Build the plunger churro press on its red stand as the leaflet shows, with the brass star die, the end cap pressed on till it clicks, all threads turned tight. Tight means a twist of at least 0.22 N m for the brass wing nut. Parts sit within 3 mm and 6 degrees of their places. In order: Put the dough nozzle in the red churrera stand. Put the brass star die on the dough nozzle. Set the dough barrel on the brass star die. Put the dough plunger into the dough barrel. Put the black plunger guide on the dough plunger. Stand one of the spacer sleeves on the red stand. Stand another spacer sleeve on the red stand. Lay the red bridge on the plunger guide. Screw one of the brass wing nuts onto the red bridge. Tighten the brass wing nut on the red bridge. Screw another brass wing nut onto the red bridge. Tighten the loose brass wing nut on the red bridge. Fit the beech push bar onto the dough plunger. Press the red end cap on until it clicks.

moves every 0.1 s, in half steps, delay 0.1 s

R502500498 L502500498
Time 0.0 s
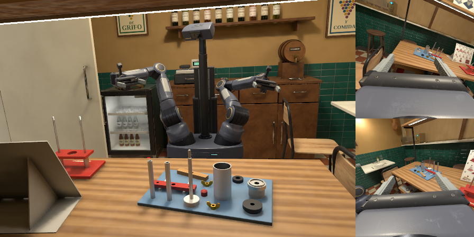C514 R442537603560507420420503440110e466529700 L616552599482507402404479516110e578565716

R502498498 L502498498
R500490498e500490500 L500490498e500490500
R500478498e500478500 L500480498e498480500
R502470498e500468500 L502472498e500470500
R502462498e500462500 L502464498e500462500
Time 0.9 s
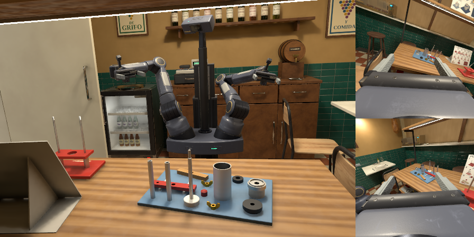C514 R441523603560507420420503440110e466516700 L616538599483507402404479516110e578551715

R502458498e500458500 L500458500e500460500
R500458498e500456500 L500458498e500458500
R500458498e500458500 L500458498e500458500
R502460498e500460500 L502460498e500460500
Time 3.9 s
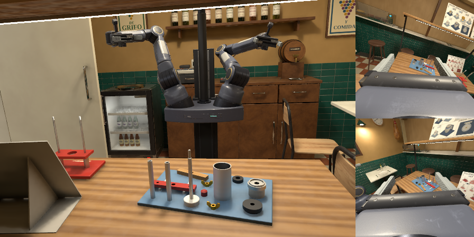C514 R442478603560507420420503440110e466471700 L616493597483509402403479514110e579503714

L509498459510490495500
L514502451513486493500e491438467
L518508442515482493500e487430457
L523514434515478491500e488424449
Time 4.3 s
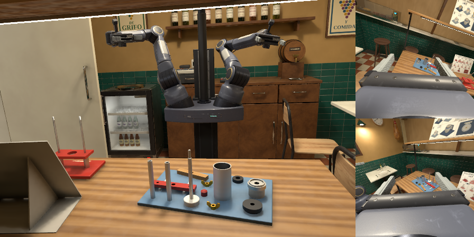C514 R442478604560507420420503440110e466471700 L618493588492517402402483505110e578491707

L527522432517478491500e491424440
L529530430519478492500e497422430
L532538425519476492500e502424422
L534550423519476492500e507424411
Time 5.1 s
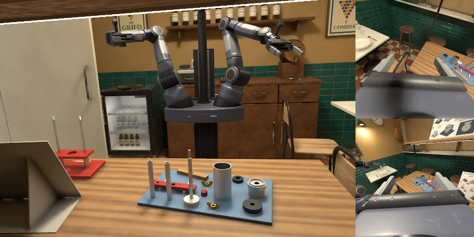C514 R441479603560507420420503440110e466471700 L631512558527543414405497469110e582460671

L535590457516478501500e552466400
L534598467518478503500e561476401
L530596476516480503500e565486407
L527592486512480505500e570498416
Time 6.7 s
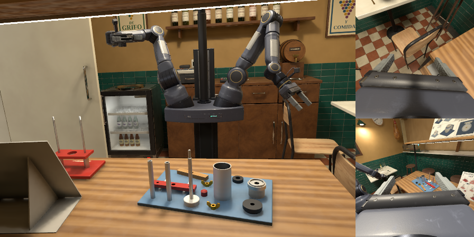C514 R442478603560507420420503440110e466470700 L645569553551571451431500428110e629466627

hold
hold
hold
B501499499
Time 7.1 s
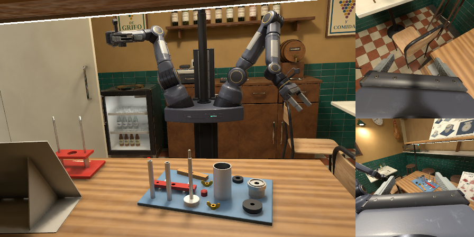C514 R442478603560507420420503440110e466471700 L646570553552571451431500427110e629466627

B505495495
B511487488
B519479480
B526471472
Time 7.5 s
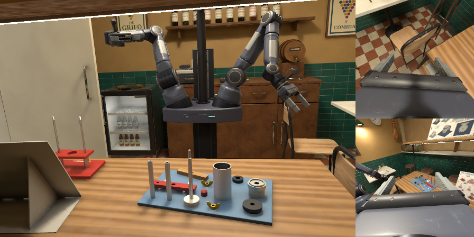C514 R435478603557507418418502443110e462471699 L637570546550571449429500430110e622466620

B531465466
B535458460
B538454456
B542450452
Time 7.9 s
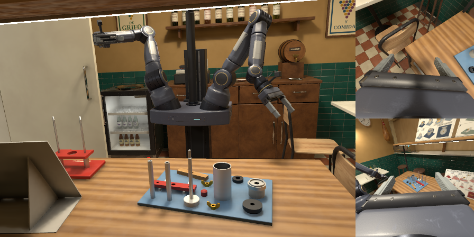C514 R409478603547507412412503453110e448471696 L604570523544571444421500438110e598466599

B544448450
B543448451
B542450452
B541451453
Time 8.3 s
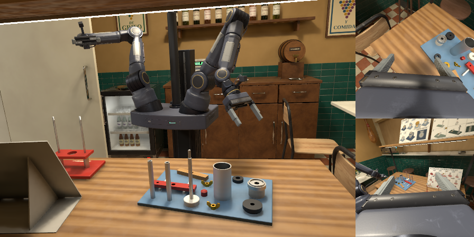C514 R377478608534507406406503466110e429471694 L557570500535571438413500451110e563466576

B537456458
B534460462
B529467468
B523474474
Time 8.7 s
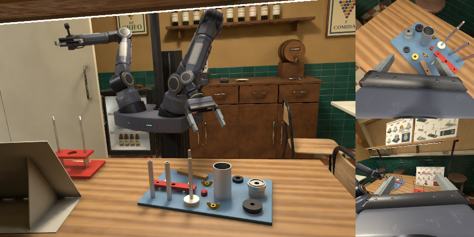C514 R352479615523507403403503477110e414471695 L519570488528571435408501461110e534466562

B516482482
B508491491
hold
hold
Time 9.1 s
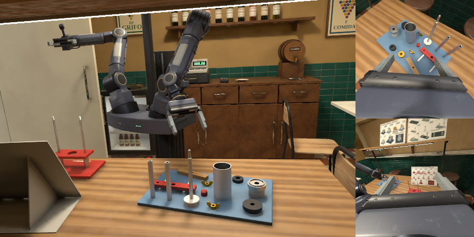C514 R345479618520507402402503480110e410471695 L508570485526571434407500464110e525466559

hold
hold
hold
hold
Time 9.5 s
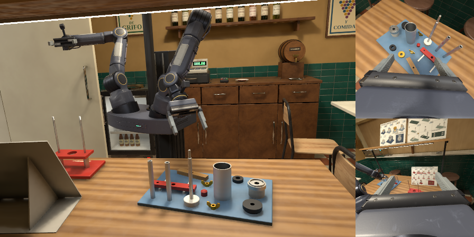C514 R346478618520507402402503480110e410471695 L508570485525571434407500464110e525466559

hold
L512502497500500500466
L525506492
L547516484500498500500
L566526477500496500500
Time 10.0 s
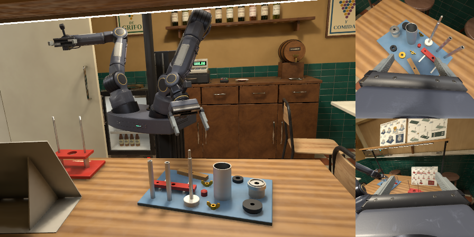C514 R346478618520507402402503480110e410471695 L512571484526571434407500464109e527467559

L580534472498496500500
L586538469498496500500
L586542467500494500500
L586542465
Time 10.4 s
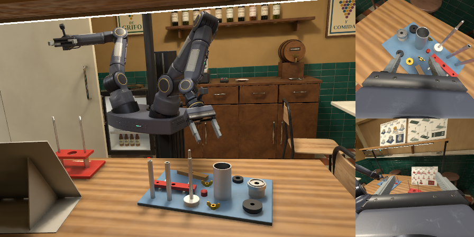C514 R346478618520507402402503480110e410471695 L529578477528570435408500461076e536474554

L581542462498496500500e553554482
L583544457498494498500e551558480
L572540446498494498500
L561538435
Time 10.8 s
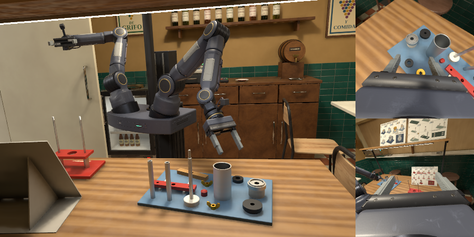C514 R346478618520507402402503480110e410471695 L547588468531570435409500458076e545486550

L543536431500496500500
L527534434
L512528451
L506518473
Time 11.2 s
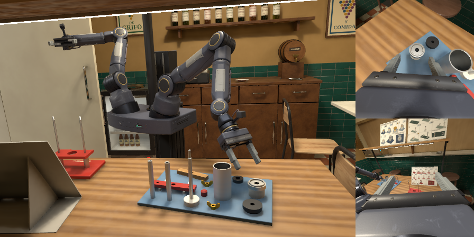C514 R346478618520507402402503480110e410471695 L556596454532570436410500456076e547496541

L503508488498500500500
hold
hold
hold
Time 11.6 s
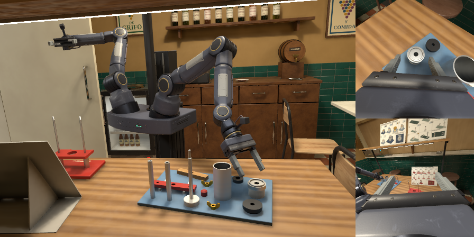C514 R346478618520507402402503480110e410471695 L556598452532570436410500456076e547498540

hold
L498498502
L498496502
hold
L498496500
hold
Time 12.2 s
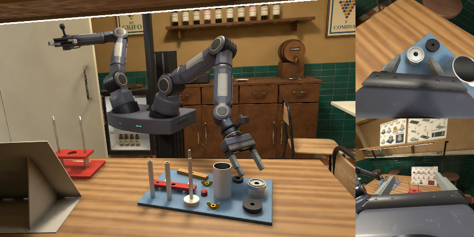C514 R346478618520507402402503480110e410471695 L556598452532570436410500456076e547498540

hold
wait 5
L504508494
L507518483
L510528477
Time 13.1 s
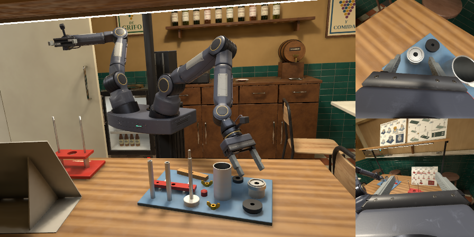C514 R346478618520507402402503480110e410471695 L557599451532570436410500456076e548500538

L512528473
L508524477
L507516485
L506506494
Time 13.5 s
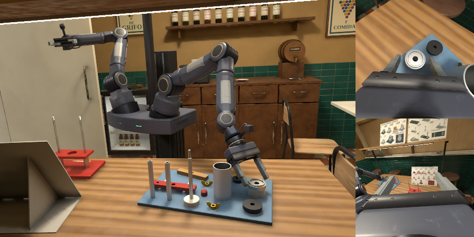C514 R346478618520507402402503480110e410471695 L559605445532570436410500456076e548506535

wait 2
L498498502500500500460
L498498502500500500460
L498498502500500500460
L500498500
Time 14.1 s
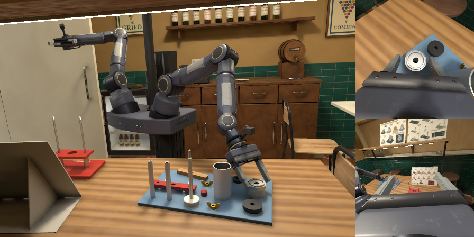C514 R346478618520507402402503480110e410471695 L559606445532570436410500456076e548506534

L500498500
L500498500500500500460
L502498502500500500490
L502498502500500500490
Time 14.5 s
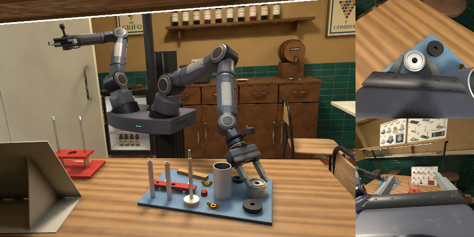C514 R346478618520507402402503480110e410471695 L559606445531570436410500456057e548506534

L502498502500500500490
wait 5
L502492502
L502484502
L502472502
L502466502
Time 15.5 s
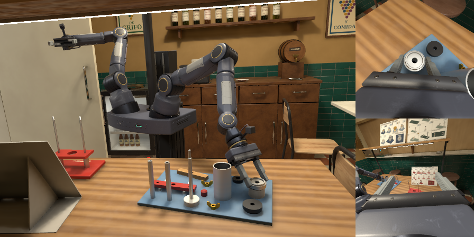C514 R346478618520507402402503480110e410471695 L559603445531570436410499456057e547504535

L502464502
L498464502
L496456498
L494452494
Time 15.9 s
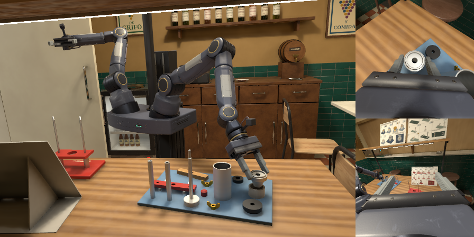C514 R346478618520507402402503480110e410471695 L559596445531570436410500456057e544498536

L491442489498502498500
L483432483498504498500
L464420481500506500500
L444414480500508500500e455448510
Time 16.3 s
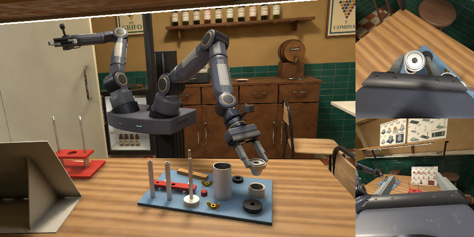C514 R346478618520507402402503480110e410471695 L555582441530570435409500458057e536488537

L425414484500510500500
L413422491500510500500
L408432499500510500500
L402438504500512500500
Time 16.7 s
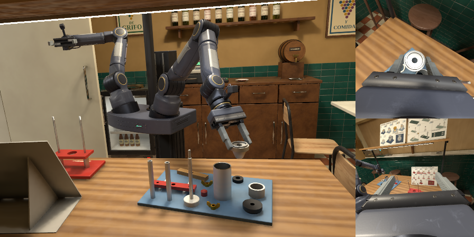C514 R346478618520507402402503480110e410471695 L538566439525570433406500465057e528478541

L402446510500512500500
L401450512498512500500
L395454516498510500500
L397456518500510500500
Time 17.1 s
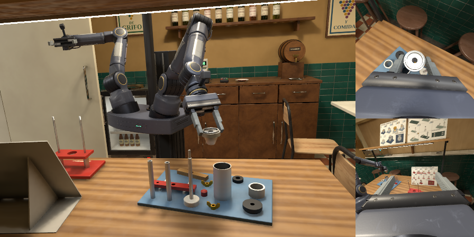C514 R346478618520507402402503480110e410471695 L516556441519569431404500473057e522472545

L397460520500510500500
L393460520500512500500
L395464522500512500500
L396466524500510500500
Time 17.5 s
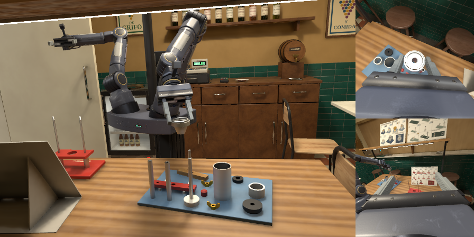C514 R346478618520507402402503480110e410471695 L493548445514570430402500481057e518469547

L394466526500510500500e488498495
L394468528500512500500
L396472528500512502500
L392472530498512502500
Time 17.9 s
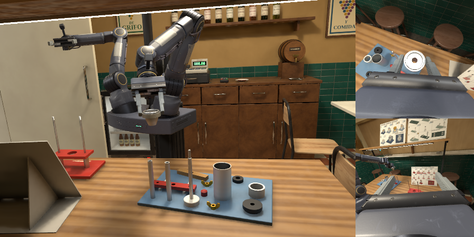C514 R346478618520507402402503480110e410471695 L470541451508570429401500489057e514469545

L396474530498510500500
L394476532500510500500
L396478532500510500500
L394480536500512500500
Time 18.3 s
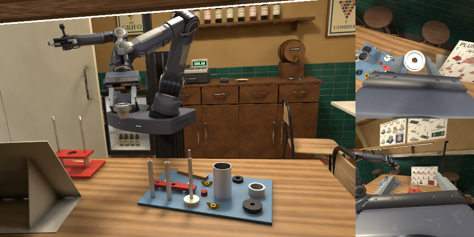C514 R346478618520507402402503481110e410471695 L447537458503570428400500497057e507470540

L396484536500512500500
L397486538500512502500
L393488542498512502500e449518468
L399492544498510500500
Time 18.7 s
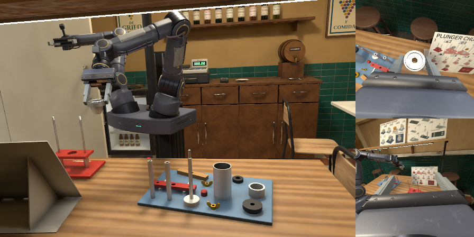C514 R346479618520507402402503481110e410471695 L424534466496570428400500506057e497473534

L401498546500510500500
L398500550500512500500
L400508556500512500500
L406518557498512502500
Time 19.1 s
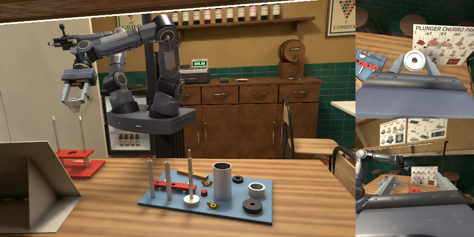C514 R345479618520507402402503481110e410471695 L402535476491570429401501513057e483476529

L415528563498510502500
L423538566500510500500
L435550569500512500500
L447562570500512500500e447528492
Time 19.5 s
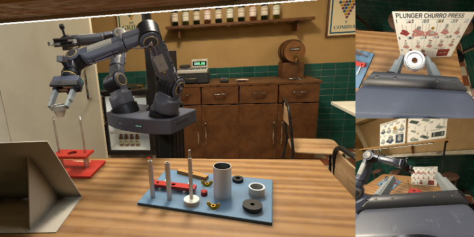C514 R345479618520507402402503481110e410471695 L385544490485570430402500521057e469481528

L463570569500510500500
L473572566500510502500
L486566557
L494562551500504500500
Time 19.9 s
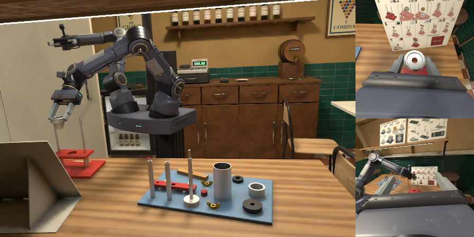C514 R345479618520507402402503480110e410471695 L378559503480570431404500528057e459486527

L501558540
L503556536500502500500
L507556536
L509556533
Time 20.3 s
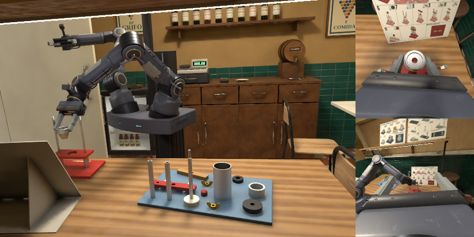C514 R345479618520507402402503480110e410471695 L378572512479570431404500529057e452491527

L510550525
L510548521
L509538515
L507530512
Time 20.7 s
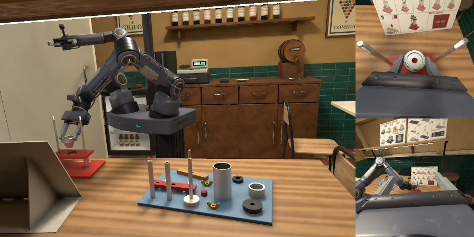C514 R345479618520507402402503480110e410471695 L379583516479570431404500529057e447496527

L506516506
hold
L502496502
hold
hold
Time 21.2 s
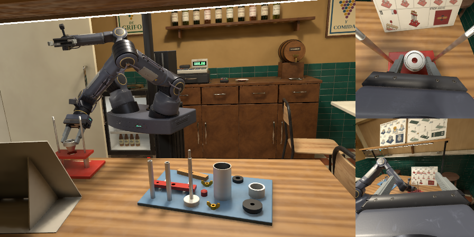C514 R345479618520507402402503480110e410471695 L379585517479570431404500529057e446497527

hold
L504496502
L506496502
hold
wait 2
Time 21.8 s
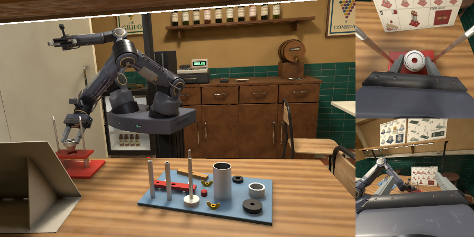C514 R345479618520507402402503480110e410471695 L380585517479570431404500529057e447497527

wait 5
L504504500
L504510498
L504516498
L504518500
L504524502e493522490
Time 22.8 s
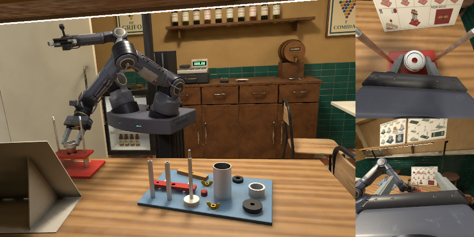C514 R345479618520507402402503480110e410471695 L380588516480570431404500529057e445499526

L502526502e491522493
L504524500
L504520502502500500490
L504520504504500500490
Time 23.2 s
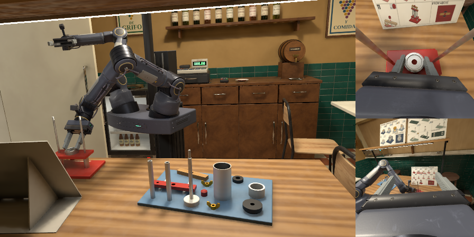C514 R346478618520507402402503480110e410470695 L380592516479569430404500529050e444502526

L504520502504500500490
hold
hold
hold
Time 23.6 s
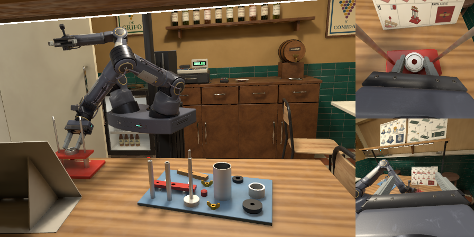C514 R346479619520507402402503480110e410471695 L380592516479568430404500528049e444502526

hold
L504510502
L504500502
L504498502
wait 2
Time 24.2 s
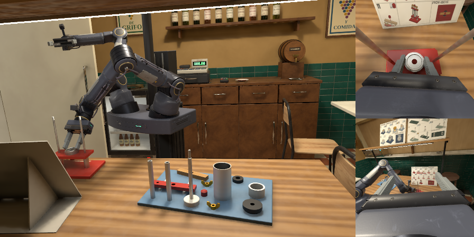C514 R345479618520507402402503480110e410471695 L380592516479570432404500529049e445502525

L502500500500500500519
hold
hold
hold
hold
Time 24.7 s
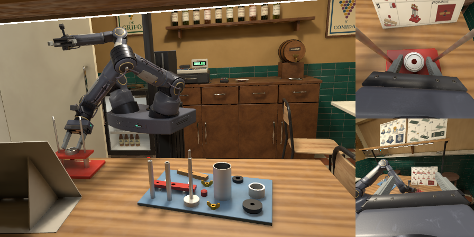C514 R345479618520507402402503480110e410471695 L380592516479570432404500529068e445502525

L504498502
hold
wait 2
L504490506
L507478513
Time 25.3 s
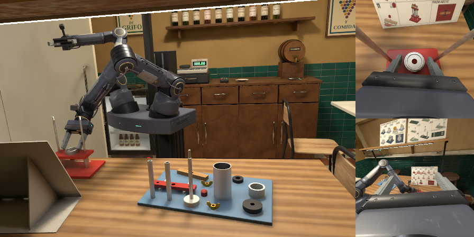C514 R345479618520507402402503480110e410471695 L380592516479570432404500529068e445501526

L508468523
L510462531500498500500
L513458541500496500500
L517456545500492500483
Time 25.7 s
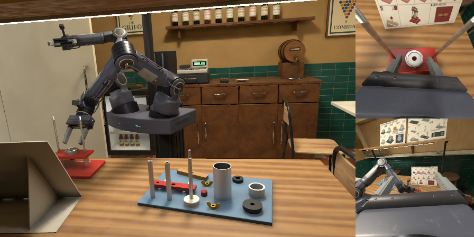C514 R345479618520507402402503480110e410471695 L382585522480570431404500528068e446496528

L533462544500490500500
L555466536500486500500
L579480512502484500500
L595494487502482500500e549480484
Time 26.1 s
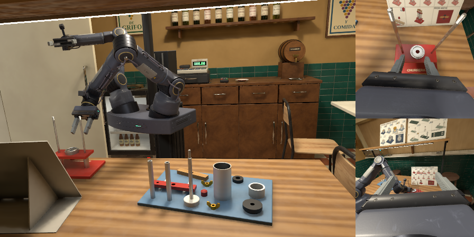C514 R345479618520507402402503480110e410471695 L390577530485570430402499520051e449489531

L604506466502480498500e558486475
L605512454502480498500e560490475
L602518446500480500500e562490475
L600520444500478500500e562494477
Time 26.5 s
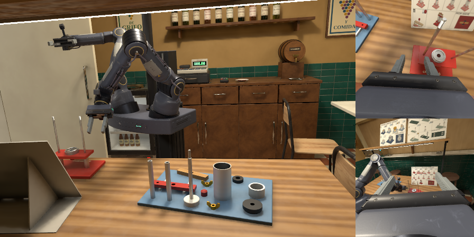C514 R345478618520507402402503480110e410471695 L411579522495571430400500506051e462487526

L598522444502478500500
L598522442502480500500
L598522440500480500500
L596522442500480500500
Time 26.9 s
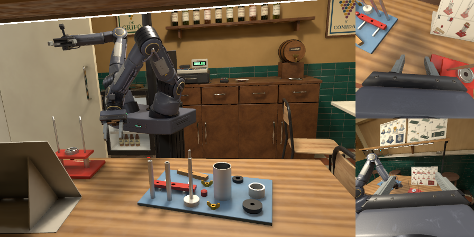C514 R346479618520507402402503480110e410471695 L432584510506571430400500491051e476486522

L598524444500480500500
L598524442502480500500e567504491
L596522444502480500500e566504495
L596522444500480500500e562504497
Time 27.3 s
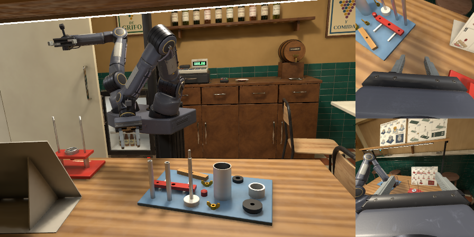C514 R346478618520507402402503480110e410471695 L452589497516572433403500476051e490486520

L598522446500480500500
L598522448500480500500
L598522450500480500500
L599520454500480500500
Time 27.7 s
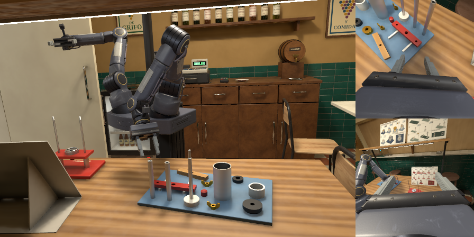C514 R346478618520507402402503480110e410471695 L473594486526572436407500462051e502487521

L601518458502480500500
L604518464502482500500
L608514474500482502500
L609512486500482502500
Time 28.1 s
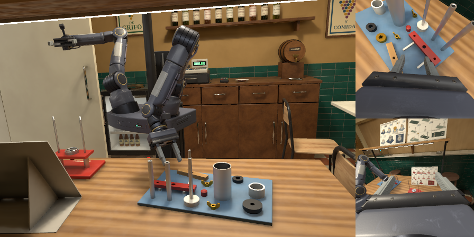C514 R346478618520507402402503480110e410471695 L496599477535573441414501449051e512487523

L608508502500484500500
L608504516500490500500
L596506525500494500500
L578512526
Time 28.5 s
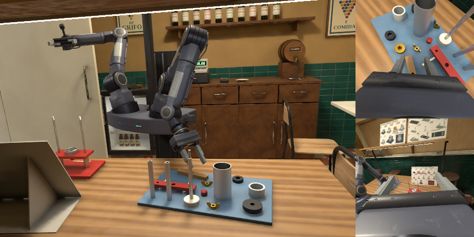C514 R346478618520507402402503480110e410471695 L519600478540573445419500441051e521485528

L549516512
L528516500
L514510497
L504504500
